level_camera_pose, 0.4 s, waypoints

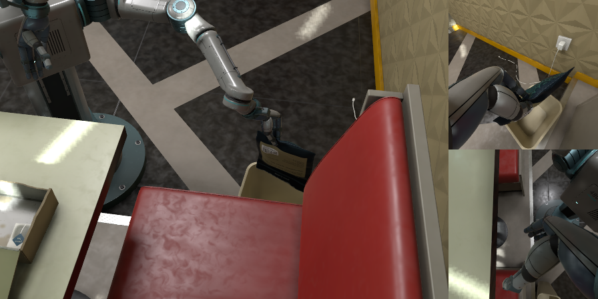R -465 832 888, 30 66 -69, -66 66 35, 93, tips 15 -10 122, 21 103 119, 4 105 123, -13 105 119, -28 102 98. L 160 1195 952, 23 86 -45, -64 -21 -74, 0, tips 17 -40 122, 22 -54 121, 5 -50 124, -12 -48 119, -27 -50 106. Camera 1645, 0 79 61, 100 0 0
R384708472530566431434566535093t500500500i500500500m500500500r500500500l500500500 L540799488523586455436479426000t500500500i500500500m500500500r500500500l500500500

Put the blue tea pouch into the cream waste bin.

R384710472 L540827485525585454434480427000t503467481i498519492m500512494
